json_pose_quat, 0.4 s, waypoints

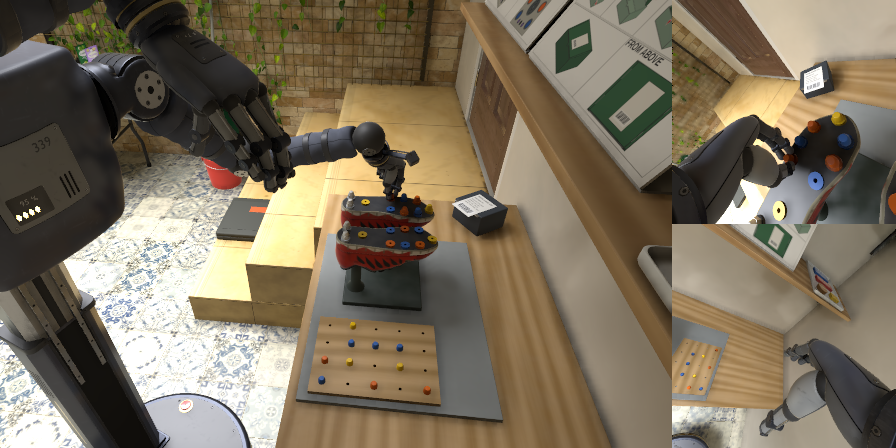R 438 54 613, 0 0 -100, 100 0 0, 96, tips 15 -12 123, 21 106 124, 4 106 125, -13 107 122, -28 104 102. L 427 637 219, 0 0 -100, -14 -99 0, 8, tips 15 -35 124, 23 -58 126, 6 -57 125, -10 -41 58, -22 -41 52. Base. Camera 718 -269 843, -35 71 -61, 89 45 0
{"right": {"position": [0.438, 0.054, 0.613], "rotation": [0.000, -0.707, -0.707, 0.000], "gripper": 0.096, "thumb": [0.015, -0.012, 0.123], "index": [0.021, 0.106, 0.124], "middle": [0.004, 0.106, 0.125], "ring": [-0.013, 0.107, 0.122], "little": [-0.028, 0.104, 0.102]}, "left": {"position": [0.427, 0.637, 0.219], "rotation": [0.002, -0.997, 0.071, 0.000], "gripper": 0.008, "thumb": [0.015, -0.035, 0.124], "index": [0.023, -0.058, 0.126], "middle": [0.006, -0.057, 0.125], "ring": [-0.010, -0.041, 0.058], "little": [-0.022, -0.041, 0.052]}, "base": [0.000, 0.000, 0.000]}

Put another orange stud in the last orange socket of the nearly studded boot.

{"right": {"position": [0.438, 0.055, 0.613]}, "left": {"position": [0.427, 0.637, 0.221], "rotation": [0.001, -0.997, 0.071, 0.000], "gripper": 0.014, "thumb": [0.015, -0.031, 0.124], "index": [0.024, -0.061, 0.126], "middle": [0.006, -0.061, 0.125], "little": [-0.021, -0.040, 0.052]}}
